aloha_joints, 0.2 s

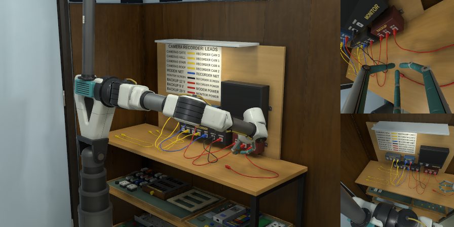R joints 83 95 -101 88 -39 54 -86, 513 -456 90, 42 57 -70, -41 -57 -71, 14, tips 0 -14 199, 12 7 200, -11 7 199. Torso joints 303. Base. Camera -1025 -1635 717, 66 71 -23, 73 -68 -1
[1.453, 1.650, -1.763, 1.543, -0.682, 0.940, -1.508, 0.08, 0.000, -0.014, 0.199, 0.012, 0.007, 0.200, -0.011, 0.007, 0.199, 0.303, 0.000, 0.000, 0.000]

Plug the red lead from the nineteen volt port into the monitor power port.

[1.434, 1.615, -1.774, 1.424, -0.632, 1.126, -1.727, 0.08, 0.000, -0.013, 0.199, 0.012, 0.007, 0.200, -0.011, 0.007, 0.200, 0.303, 0.000, 0.000, 0.000]
